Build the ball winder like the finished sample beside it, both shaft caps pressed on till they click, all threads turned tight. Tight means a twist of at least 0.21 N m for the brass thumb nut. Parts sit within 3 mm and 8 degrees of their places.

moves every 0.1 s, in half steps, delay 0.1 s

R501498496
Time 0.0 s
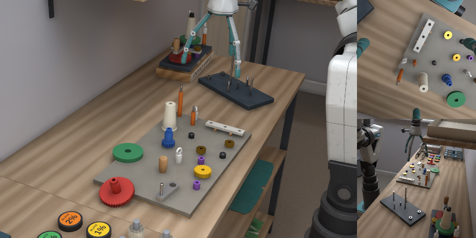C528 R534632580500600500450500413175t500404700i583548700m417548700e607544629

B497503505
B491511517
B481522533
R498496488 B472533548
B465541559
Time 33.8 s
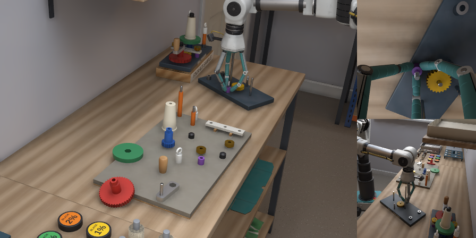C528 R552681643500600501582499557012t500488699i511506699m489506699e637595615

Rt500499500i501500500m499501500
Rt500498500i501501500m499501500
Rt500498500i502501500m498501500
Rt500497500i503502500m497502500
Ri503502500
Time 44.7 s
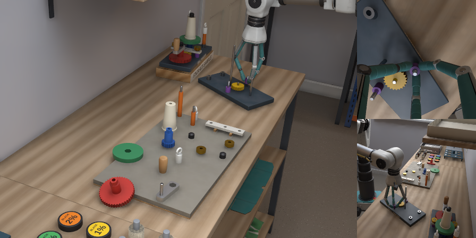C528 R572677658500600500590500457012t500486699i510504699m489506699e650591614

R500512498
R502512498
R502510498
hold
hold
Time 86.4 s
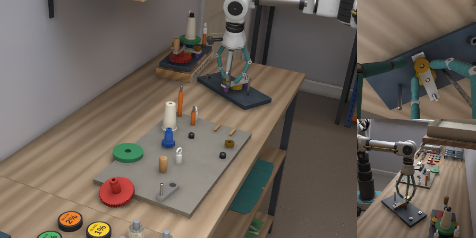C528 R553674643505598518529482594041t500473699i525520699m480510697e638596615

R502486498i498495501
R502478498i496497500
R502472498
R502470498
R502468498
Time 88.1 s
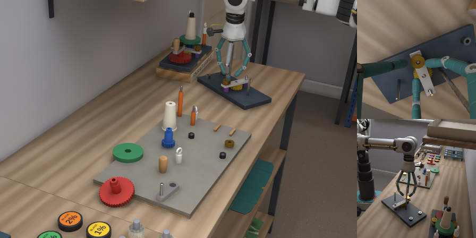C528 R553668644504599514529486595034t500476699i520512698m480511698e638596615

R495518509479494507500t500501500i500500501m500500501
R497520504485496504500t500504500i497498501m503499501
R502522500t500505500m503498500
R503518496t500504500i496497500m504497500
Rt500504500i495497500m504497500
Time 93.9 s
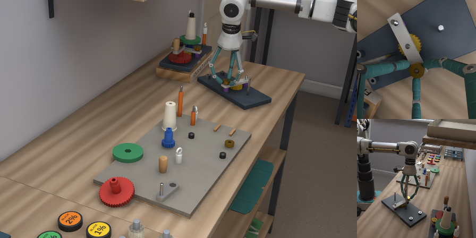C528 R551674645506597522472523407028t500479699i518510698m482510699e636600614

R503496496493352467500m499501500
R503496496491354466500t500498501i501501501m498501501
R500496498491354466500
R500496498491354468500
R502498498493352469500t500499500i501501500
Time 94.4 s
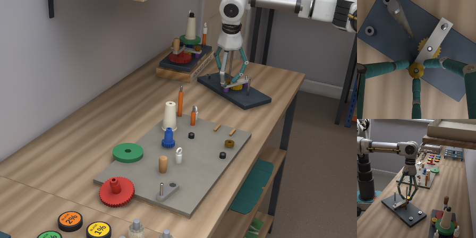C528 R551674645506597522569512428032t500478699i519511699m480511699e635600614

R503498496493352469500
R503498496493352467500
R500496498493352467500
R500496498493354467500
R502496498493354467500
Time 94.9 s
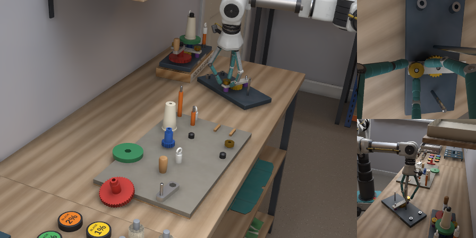C528 R551674645506597522597490521033t500477699i520511699m480511699e636600614

R503496496493354467500t500503500i498499500m502499500
R502496498491352466500t500505500i496498500m504498500
R502496498493360469500t500505500m504498500
R502498498493398477500t500501500i497498500m504498500
R502498498498442488500t500501500i501500500m501500500
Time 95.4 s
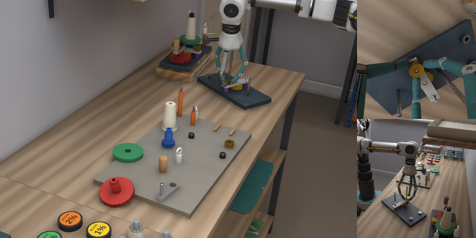C528 R551674645506597522530477593026t500480700i517510699m483510699e636599614

R502498498t500506498i494496498m506496498
Rt500512496i487492495m512493495
R502498498500498500500t500515495i483490494m517490493
R502496498m516491494
Rt500513496
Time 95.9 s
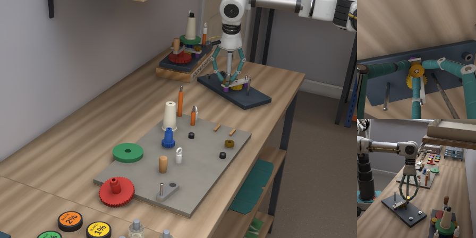C528 R551674645505597522505477597022t500482699i515509699m485508699e636599614

hold
R502496498502514502500
R502496498504556513500
R502496498507602523500
R500496498507634531500i482493494m513490494
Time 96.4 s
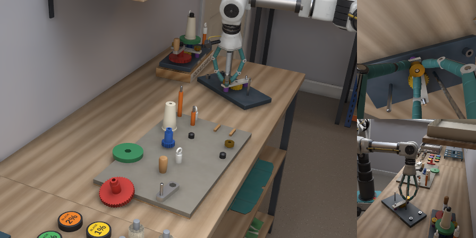C528 R551674645505597522520477595022t500482699i517507699m487509699e636599614

R500498498507640531500
R500496498506616527500
R500496498505588521500
R500496498506566515500i482494493m513489495
R500496498504556513500
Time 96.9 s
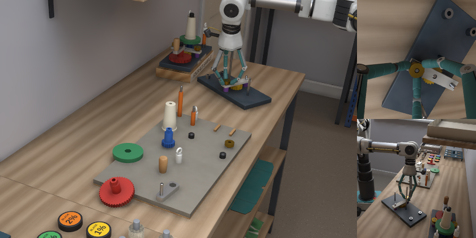C528 R551674645505597522585484550021t500483699i516507699m486509698e636600614

R500496498504552513500
R500496498504562515500
R502496498505590521500
R502496498508620528500i482494493m513488495
R502496498509642532500
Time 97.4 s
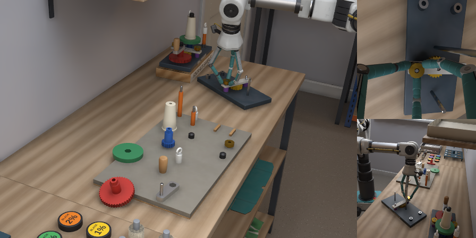C528 R551674645506597522600493505021t500483699i516508699m486509698e635600614

R502496498509650534500
R501498496509654536500
R501498496509654536500
R501498496511656536500i482495493
R500498498509652534500
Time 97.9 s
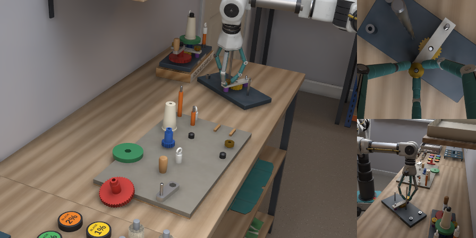C528 R551674645505598521564513424021t500483699i515508699m485509698e636600614

R500498498510638530500
R500498498508624528500
R500498498506614525500i482497494m512486495
R500498498507602523500
R500498498505582519500i481499495m512484495
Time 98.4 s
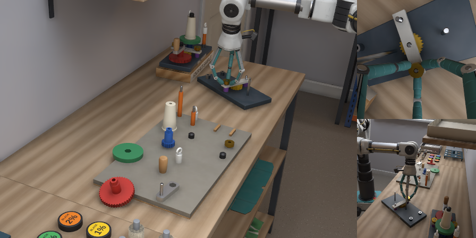C528 R551674645506597522466522409021t500483699i516507698m486510698e636600614

R500498498504560513500
R502496498500498500500i483494495m508483495
hold
Ri484494495m507482495
hold
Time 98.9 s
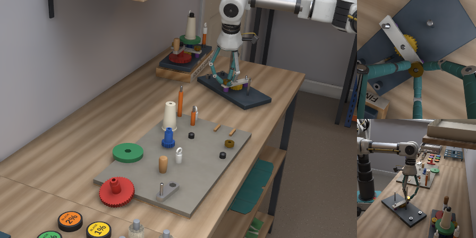C528 R551674645505598521449521417021t500482699i513511698m487510698e635601614

Ri486492495m509483495
Rt500512496i488492496m510488495
R504498501500492498500t500505498i494497498m504493498
R506500503501482494500t500499500i500501500m499500500
R506500503500456490500i501501500m499500500
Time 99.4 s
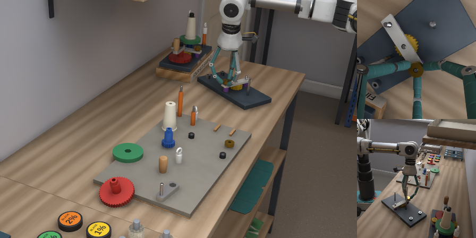C528 R551674645505598521452521415022t500482699i513511698m486510699e636601614

R506500503498428484500t500498500i501500500m499500500
R504498501495398477500t500497500i502500500m499500500
R504498499494374471500i502499500m499500500
R502498498493360469500
R503498496493354467500i500499500m501501499
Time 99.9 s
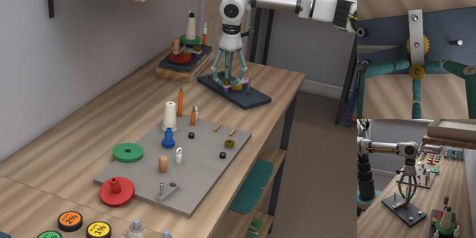C528 R551675646506597522511522403029t500479699i516513698m481511699e636600614

R504496499486354472500i499500500m503501499
R504494503475358480500
R505496507466362487500m504501499
R504498511460364494500t500499501i503498502m499501501
R503496509468392499500t500503501i500496502m497500501
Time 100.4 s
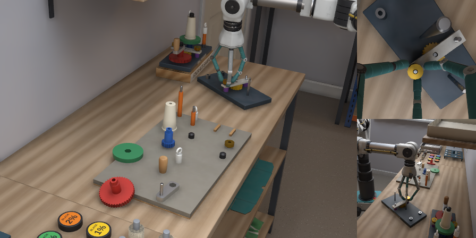C528 R551675645503599512589503455029t500478699i515513698m483512698e636599614

R502494502479432503500
R502492498t500505500i496497500
Rt500503499i495497498m504497499
Rt500511496i487492494m514491495
Rt500519493i478487490m524486491
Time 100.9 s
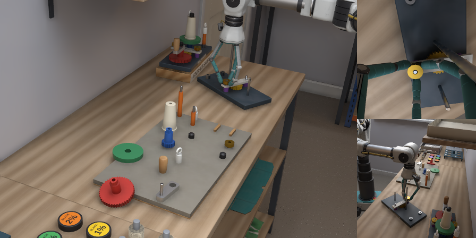C528 R551674646500600500600500492024t500481700i513508699m482511699e636600614

Rt500516494i482490492m519489493
Rt500517494i481489492m521488492
R503496496500506500500t500520492i476487489m526486489
R503496496500520500500t500522492i475485488m528485488
R503496496500536500500
R505496497502548500500t500521492m527484488
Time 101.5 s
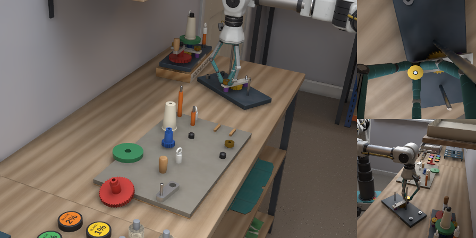C528 R551675646500600500599500489020t500484698i512506698m483510698e636600614

R505496497502554500500t500520493i474487489m525483489
R505496497502556500500t500513496i481493493m516486494
R503496496500556500500i480495493
R503496496500556500500t500516495i477496492m516482492
R502496498500556500500t500518493i474495490m518479490
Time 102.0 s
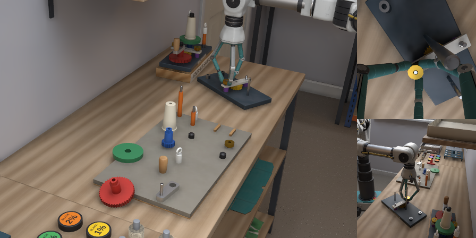C528 R551675646500600500588500452020t500484698i514502698m487513698e636600614

R503496496500556500500t500520492i470495488m519475488
R503496496500552500500t500521492i470497488m519473488
R503496496500542500500i470499489m517471489
R499496494500530502500i473502490m518469488
R497496493500522502500t500518494i474504491m517467488
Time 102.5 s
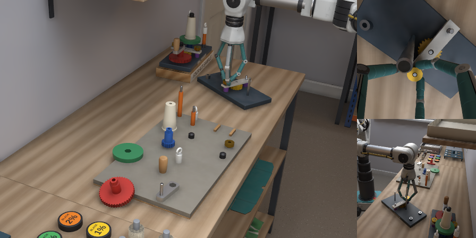C528 R552675646501600500566500425016t500486697i510498697m488516698e636600614

R497494493500520502500i473506491m516465488
R497494493500520502500i473507491m515464487
R495494493502518500500i473509491m515463487
R495494493502518500500t501518494i473511492
R495494493502518502500
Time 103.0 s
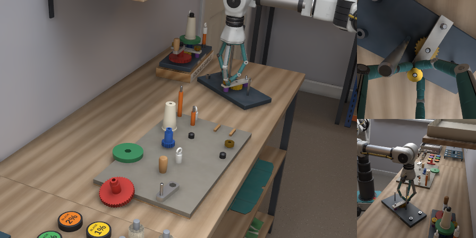C528 R552675646501600500555500416016t500486697i509498696m488516698e636600614

R495494493500518502500
R495494493500520502500
R495496493500520502500
R501496496500494500500
hold
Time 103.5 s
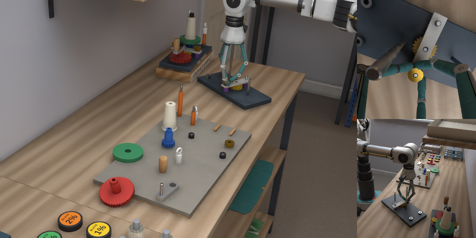C528 R552675646501600500544500410015t500487697i509498697m489518698e636600614

hold
hold
hold
Rt500508497i489501496m510482495
R499494494t500501500i501500500m501500500
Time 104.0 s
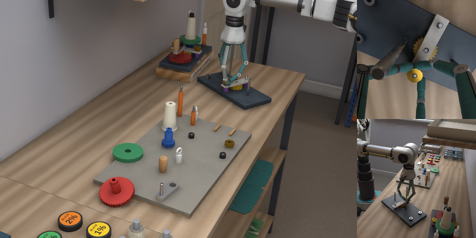C528 R553675646501600500550500413015t500487697i508498696m488517698e636600614

Rt500499500i501501500m499500500
R501492496t500499500i501502500m498501500
Rt500499500i500503500m497500500
R501492496t500498500i501503500m497500500
Rt500489501i511512501m490500501
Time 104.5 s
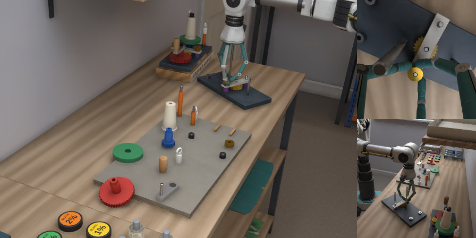C528 R552674646501600500550500413022t500484698i512498697m486519698e636600614

R503494496t500487501i516517502m488499501
R502494498t500491501i514515502m491498501
R502492498t500497501i505506501m496497501
R502486498500496502500t500499501m500497501
R501478496499490504500i498499500
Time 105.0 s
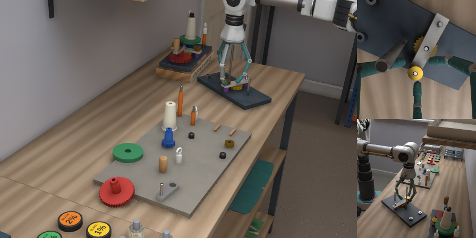C528 R552674646501600500550500413047t500471699i527515699m474516700e636600614

R501468494501482504500
R499464494502476502500
R497460491500470500500
R495460491500468500500
R497464491500470500500
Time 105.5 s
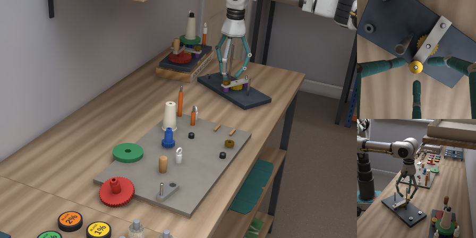C528 R551668645500600500562501421046t500471700i525515699m475515700e637598614

R497470491500476500500
R499480494500484500500
hold
hold
hold
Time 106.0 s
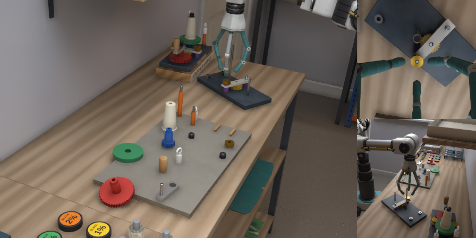C528 R551664645499600500572500430046t500471700i525515699m475515700e636599614

hold
hold
hold
R504496499
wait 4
R499496496 B500500499
R493496493 B500500497
R485496490500498500500 B500500495
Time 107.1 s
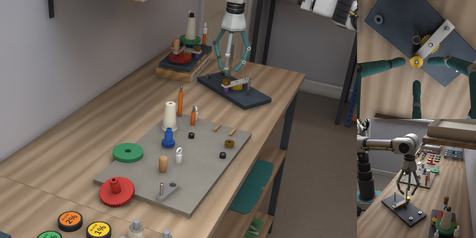C528 R551664645500600500572500430046t500471700i525515699m475515700e636598614

R480496487500496500500 B500500492
R472498482500494500500 B500500490
R467498479500494500500 B500500488
R461498476500494500500 B500500487
R454496473502492500500 B500500485
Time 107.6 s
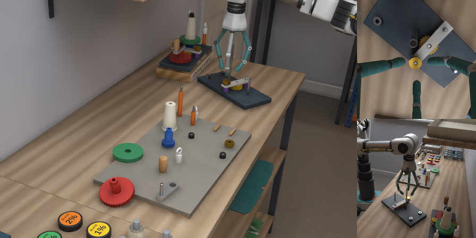C528 R552664645500600500571500430046t500471700i525515699m475515700e636603614

R448496468502492500500 B500500483
R443496465502490500500 B500500481
R439496464500490500500 B500500480
R435496464500488500500 B500500479
R431496461500488500500 B500500478
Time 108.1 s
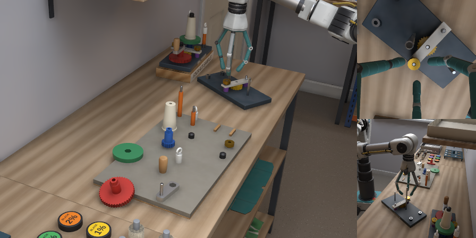C528 R553664646500600500571501430046t500471700i525515699m475515700e635610613

R427496459500488500500 B500500477
R426496456500488500500 B500500477
R422496456500488502500 B500500476
R422496456502486500500 B500500476
R422496456502486500500 B500500475
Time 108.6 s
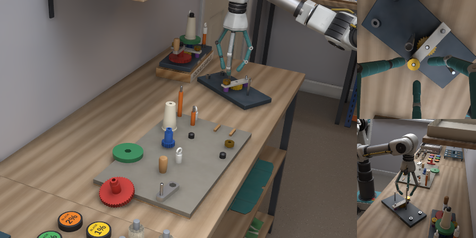C528 R553664646500600500571500429046t500471700i525515699m475515700e633614611

R422496456502486500500 B500500476
R424496456500488500500 B500500476
R424496456500488502500 B500500477
R428498457500488500500 B500500477
R429496459500488502500 B500500478
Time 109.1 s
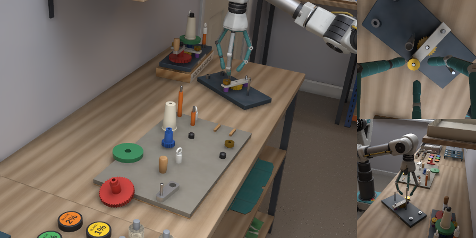C528 R553664646500600500571500430046t500471700i525515699m475515700e631615609

R433496462502488500500 B500500479
R437496464502490500500 B500500481
R441496465502490500500 B500500483
R446498468500492500500 B500500484
R452496472500492500500 B500500485
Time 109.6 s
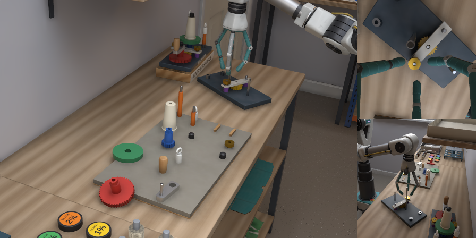C528 R552664646500600500571501430046t500471700i525515699m475515700e630615607

R457496475500492500500 B500500487
R463496478 B500500489
R468496481500496502500 B500500492
R476498484500496502500 B500500494
R486498488 B500500496
